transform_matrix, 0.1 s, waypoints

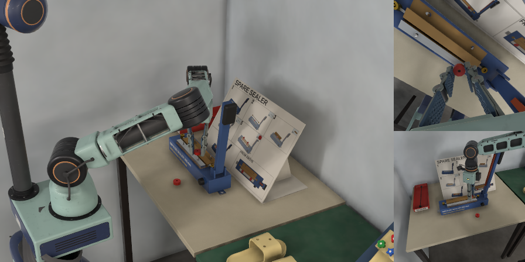R 528 158 912, 0 0 -100, 74 -67 0, 25. Camera -348 -1347 1979, 44 75 -50, 87 -50 0
matrix: 0.669 0.743 0.004 0.528 0.743 -0.669 0.000 0.158 0.003 0.003 -1.000 0.912; gripper: 0.025

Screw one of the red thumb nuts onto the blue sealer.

matrix: 0.660 0.751 0.008 0.528 0.751 -0.660 0.006 0.157 0.010 0.002 -1.000 0.908; gripper: 0.000
